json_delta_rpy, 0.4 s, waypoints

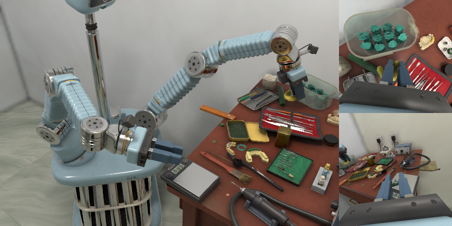R 585 219 940, 33 93 -18, 94 -34 0, 21. L 336 693 919, 4 42 -90, 100 -1 4, 16. Camera 1174 104 1506, -80 13 -58, 17 99 -1

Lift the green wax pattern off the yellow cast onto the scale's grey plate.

{"right": {"position": {"x": 21.1, "y": 21.3, "z": -13.0}, "rotation": {"roll": 0.1, "pitch": 0.0, "yaw": -0.4}, "grip": 0.19}, "left": {"position": {"x": 0.2, "y": 10.4, "z": -20.8}, "rotation": {"roll": -1.7, "pitch": 1.3, "yaw": -0.1}, "grip": 0.00}}
